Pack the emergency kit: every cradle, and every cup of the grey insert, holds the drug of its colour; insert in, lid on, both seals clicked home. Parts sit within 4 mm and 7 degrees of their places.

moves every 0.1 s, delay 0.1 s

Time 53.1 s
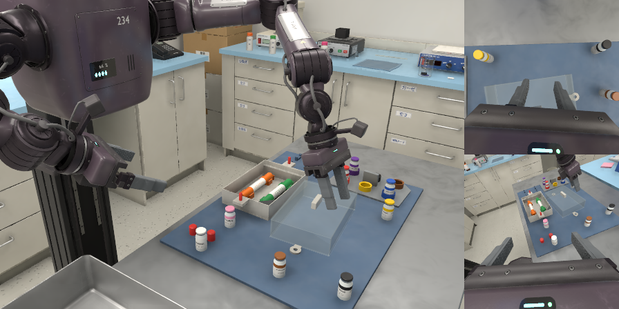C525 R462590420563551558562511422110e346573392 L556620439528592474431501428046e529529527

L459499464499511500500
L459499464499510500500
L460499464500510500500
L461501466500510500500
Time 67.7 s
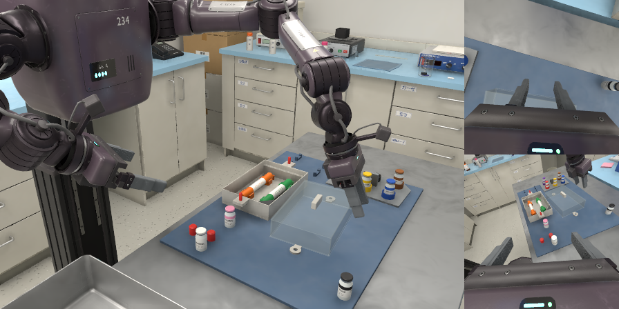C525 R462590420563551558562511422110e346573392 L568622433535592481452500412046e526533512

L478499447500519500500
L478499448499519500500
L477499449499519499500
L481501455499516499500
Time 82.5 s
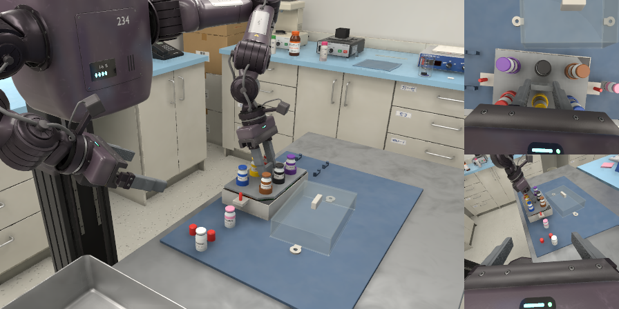C525 R462590420563551558562511422110e346573392 L524626487528594481442500418039e522533567

L499505501
L499504501
L499503501
hold
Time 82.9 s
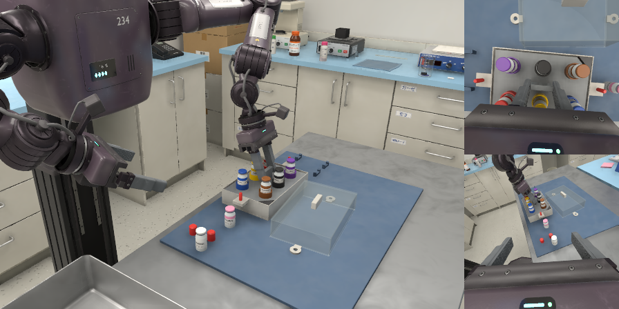C525 R462590420563551558562511422110e346573392 L524628487528594481442500418039e522534567

hold
hold
L499500501500500500511
hold
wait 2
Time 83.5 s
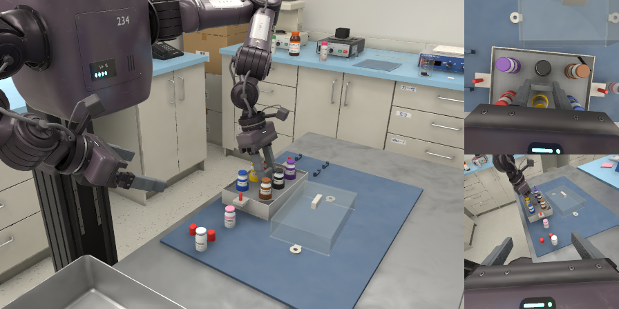C525 R462590420563551558562511422110e346573392 L524628487528594481442500418050e522534567

L499494500
L499484500
L504476495500499500500
L512473485500498500500
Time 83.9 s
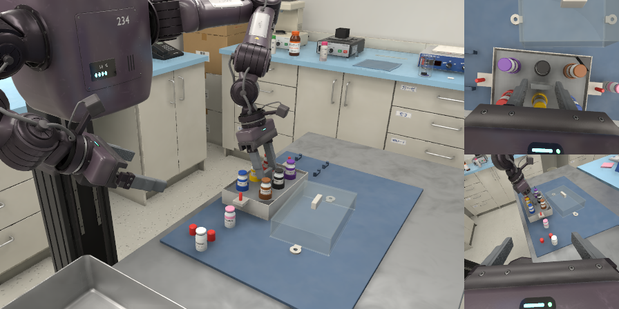C525 R462590420563551558562511422110e346573392 L524625486528594481442500418050e522533567

L520478475500497500510e510486474
L525487468500497501500e511487468
L528494464500497501514
L529498464500497500500
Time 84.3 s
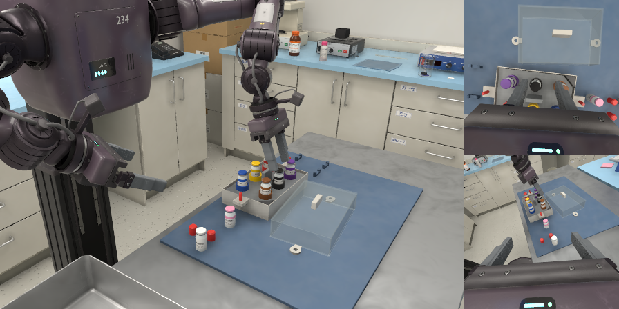C525 R462590420563551558562511422110e346573392 L532616476528594482446500416054e525528558

L529498464500497500500
L528499465500497500500
L523504471500498500500
L515512480500499500500
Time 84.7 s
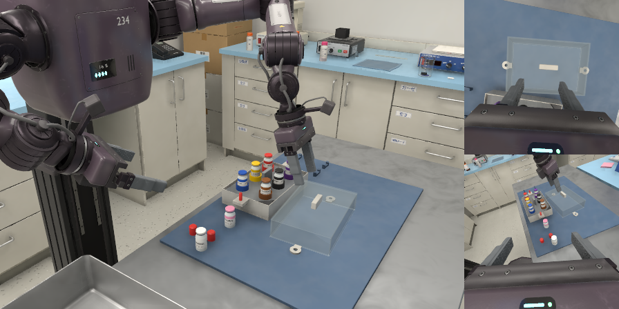C525 R462590420563551558562511422110e346573392 L545616460528595484450500414064e529527542

L508513491
L503506498
hold
hold
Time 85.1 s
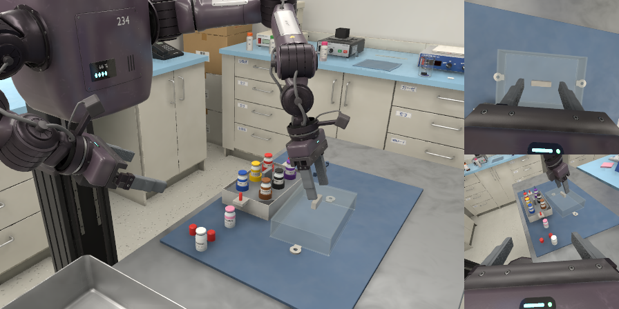C525 R462590420563551558562511422110e346573392 L550620454527595484450500413064e529530535

hold
L499507501500499500500
L500514501500499500492
L500515501e500503495
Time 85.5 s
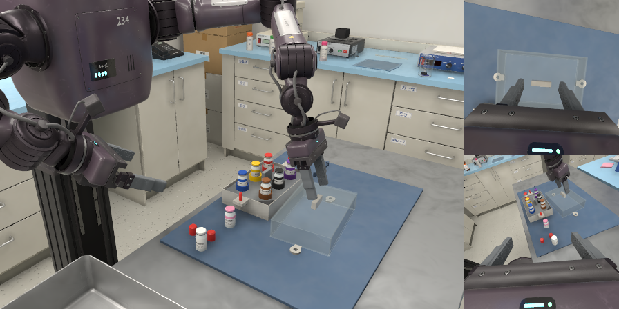C525 R462590420563551558562511422110e346573392 L550622454528595485451500413064e529531534

L500512501e500503496
L499508501
L498506501
L499503501
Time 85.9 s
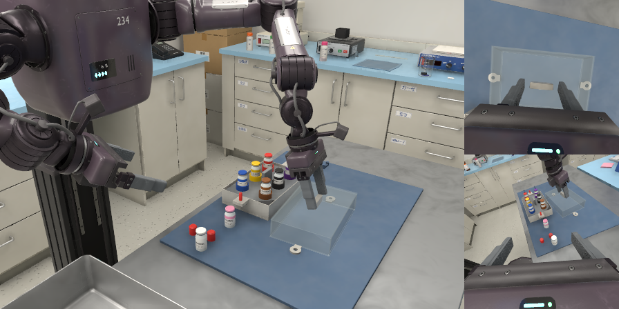C525 R462590420563551558562511422110e346573392 L550627454528595485451500413056e529532533

hold
hold
L499499501500500500481
hold
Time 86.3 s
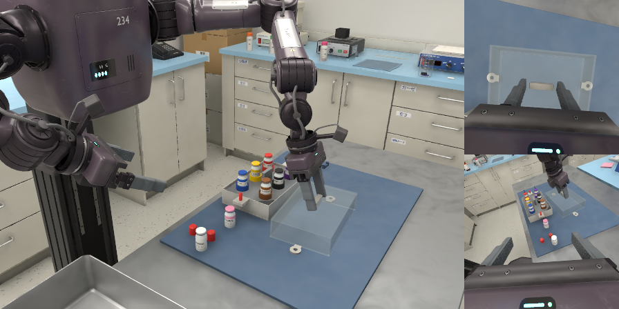C525 R462590420563551558562511422110e346573392 L550628454528595485451500413050e529533533

hold
hold
L500497501500500500493
L500488501500500500504
L499477501500501499500
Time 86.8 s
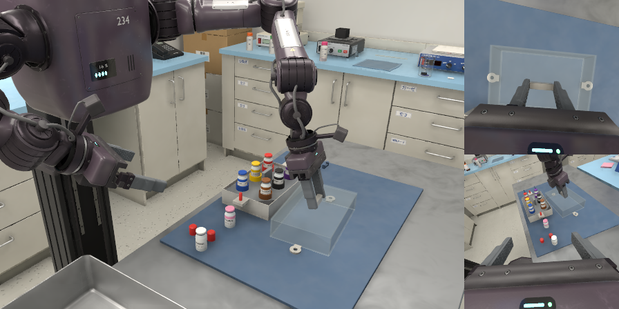C525 R462590420563551558562511422110e346573392 L550627454528595485451500413044e529533533

L496464504
L494455508499502500500
L489455515500503500500
L483460522500503500500e495482523
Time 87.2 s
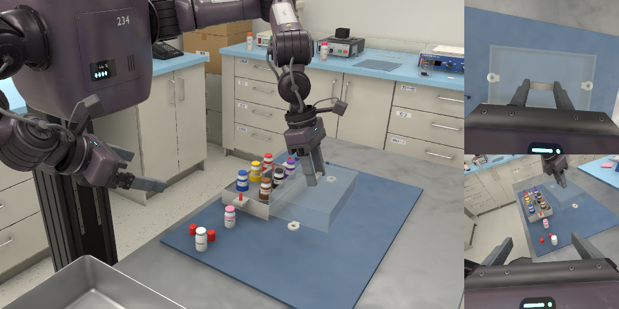C525 R462590420563551558562511422110e346573392 L547609457528595484448500414044e528525540

L477471529500502500500e494487529
L473482535500502500500e492490533
L471491539500502500500e489491534
L470498539500502501500e489499535
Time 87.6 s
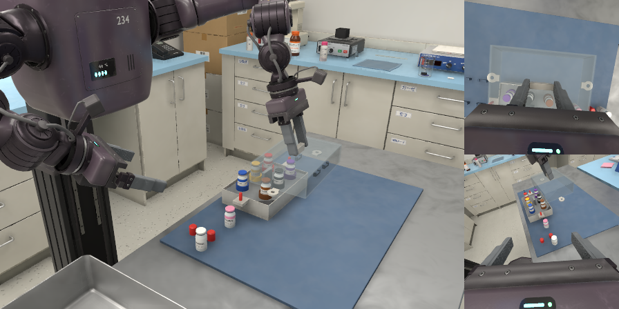C525 R462590420563551558562511422110e346573392 L537600469528594482446500416044e526521551

L469505538500503501500e489508534
L471510536e489512532
L480517525501502500500e493511521
L490522513e498509509
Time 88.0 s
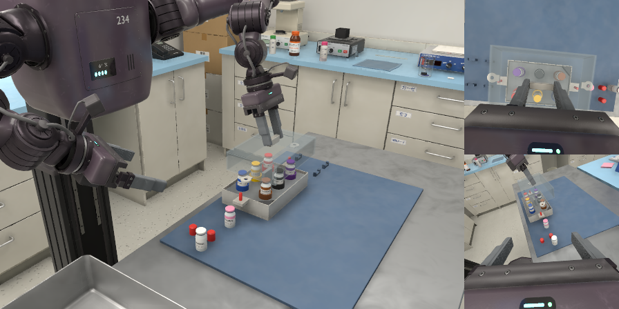C525 R462590420563551558562511422110e346573392 L524605486527595481443500418044e520524568

L496515505
hold
L499499500
hold
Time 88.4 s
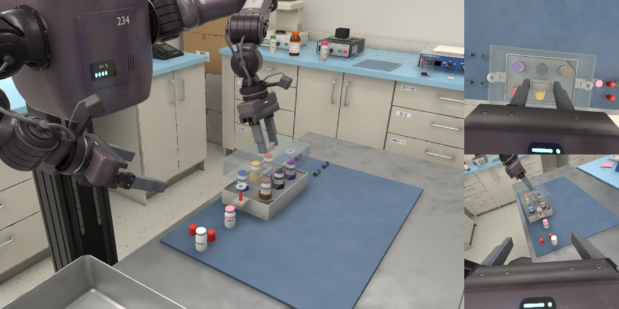C525 R462590420563551558562511422110e346573392 L524609487526595482442500418044e520525569

L499499501499500500500
L499503501
L499508501
L499510500
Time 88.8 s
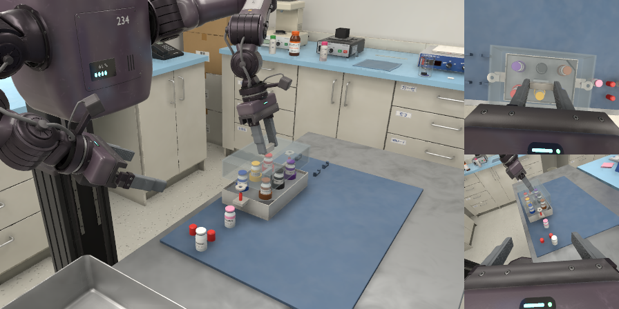C525 R462590420563551558562511422110e346573392 L524611487526595481442500418044e520526569

L499509500
L499509501
L498509501
L499508501
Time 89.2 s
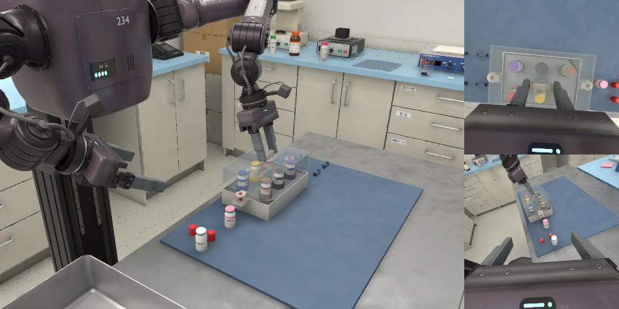C525 R462590420563551558562511422110e346573392 L523615487526595481442500418044e521528568

L499507501500500500510
hold
hold
hold
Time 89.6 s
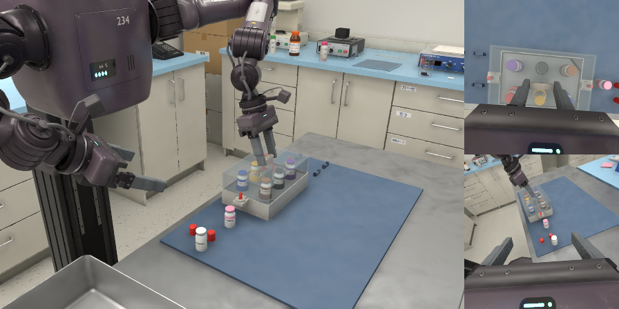C525 R462590420563551558562511422110e346573392 L523617487526595481442500418050e521529568

hold
hold
L500498501
L499489500
L497479497500502500500
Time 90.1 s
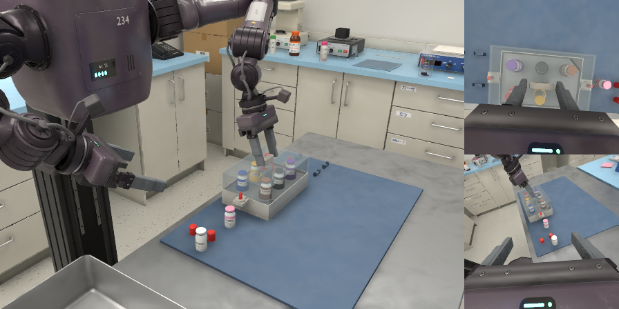C525 R462590420563551558562511422110e346573392 L523617487526595481442500418054e521529568

L488480484500508500500
L477487469500514500495e512485468
L472494461501517500500e515486456
L472498459501518500489e513490455
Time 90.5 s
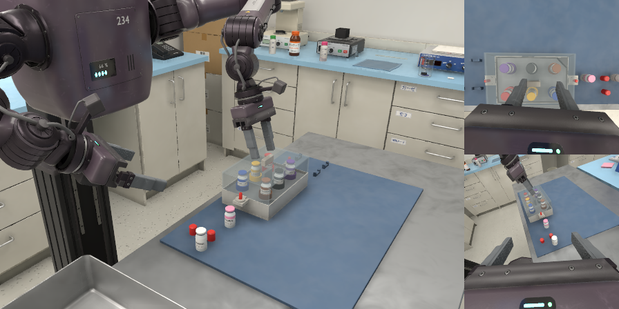C525 R462590420563551558562511422110e346573392 L518610480524595478433500426054e523524562

L470500459500518501500e509493454
L471500461500517501497e506495455
L471501461500517500500e504497455
L471505461499518500500e500500454
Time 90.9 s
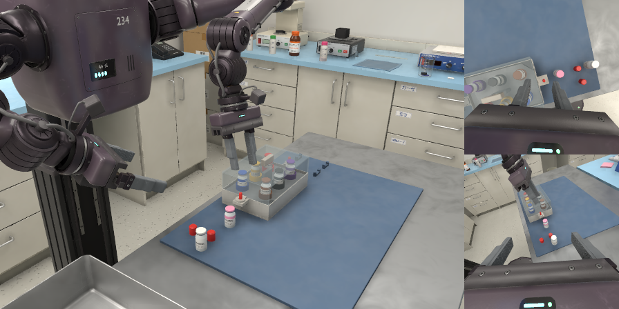C525 R462590420563551558562511422110e346573392 L505610459516595474414500449040e528520536

L472511462499518500500
L474517465500517500500
L478527471500517500500
L483535479500517500500
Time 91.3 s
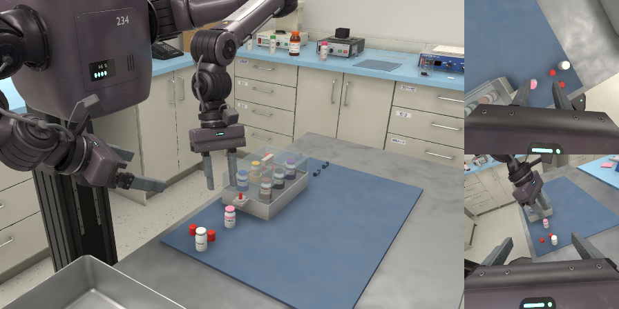C525 R462590420563551558562511422110e346573392 L494614444510595471405500470040e527522521

L490535490500513500500
L497530497499509500500
L500517501
L500505502
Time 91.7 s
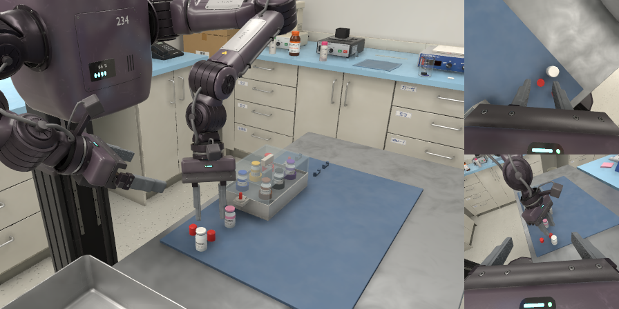C525 R462590420563551558562511422110e346573392 L489630437503595470400500491040e526532513

L500500502500500500500
hold
L500501502
L500508502
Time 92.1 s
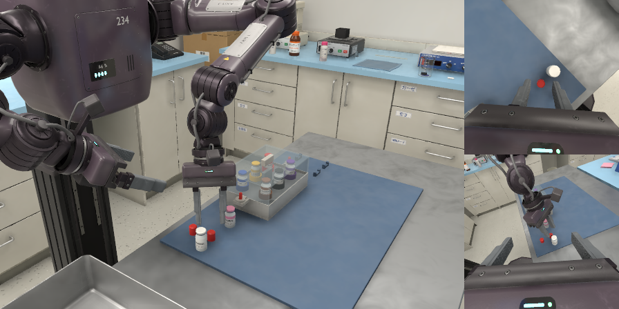C525 R462590420563551558562511422110e346573392 L489631437503595470400500491040e526532513

L500515502500500500491
L500516502
L500514501e499506495
L500511501
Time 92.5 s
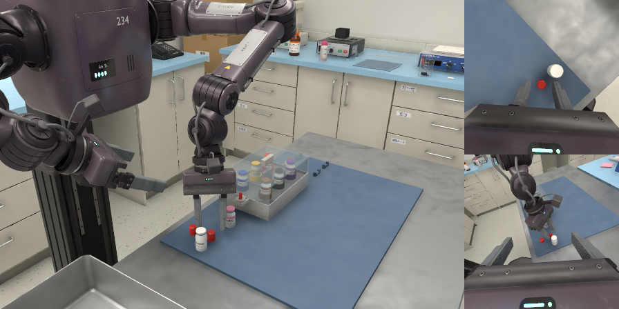C525 R462590420563551558562511422110e346573392 L490637438503595470400500491032e526535511

L499506501
L499503501
hold
hold
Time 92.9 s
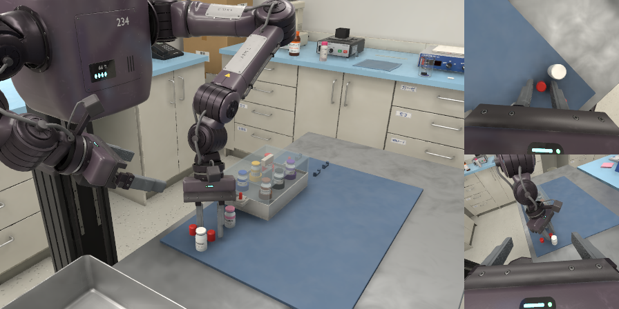C525 R462590420563551558562511422110e347573392 L489640437503595470400500491031e526536511

L500499502500500500480
hold
hold
hold
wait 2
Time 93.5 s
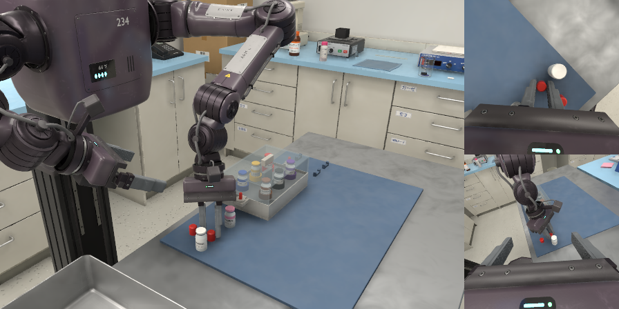C525 R462590420563551558562511422110e347573392 L489640438503595470400500491017e526536511

L500497501
L500488501500501500500
L500476502500503500500
L503463507500506500500
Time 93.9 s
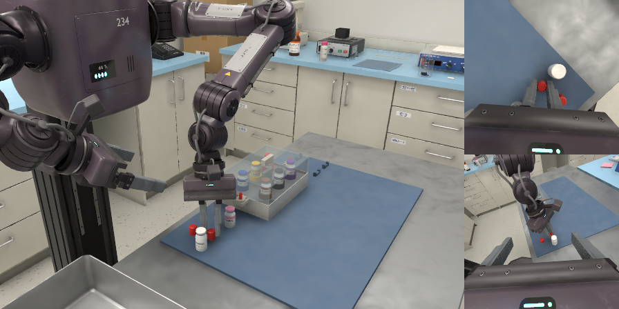C525 R462590420563551558562511422110e347573392 L490636438503595470400500493017e526533512

L507455513500508500500
L513456520500509500500
L518462528500509501500
L522470534500509501500e500482551
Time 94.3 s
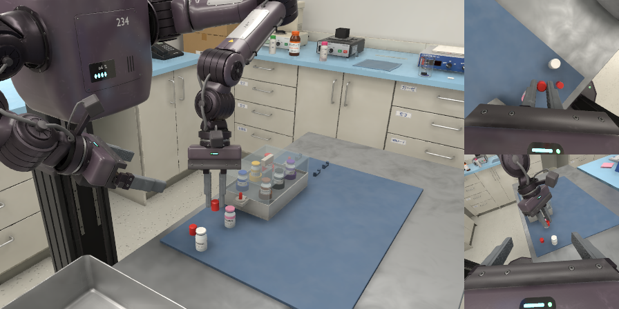C525 R462590420563551558562511422110e347573392 L493620442500595470400501503017e528525523

L526477538500510500500
L527484540500510500500
L528489541500509500500
L529493542501509500500
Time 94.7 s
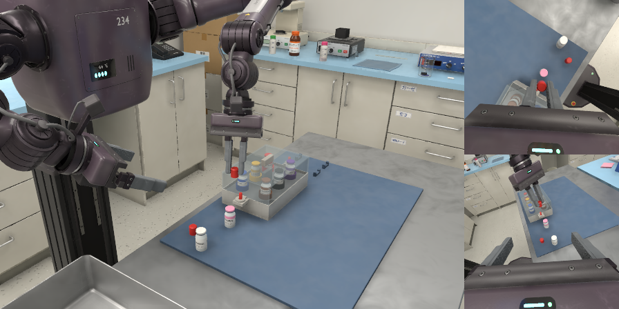C525 R462590420563551558562511422110e346573392 L504610458495595470402500518017e526520547

L529496543501510500500
L529499543500510499500e483509542
L529500542500509499500e482508537
L529500542500509500500
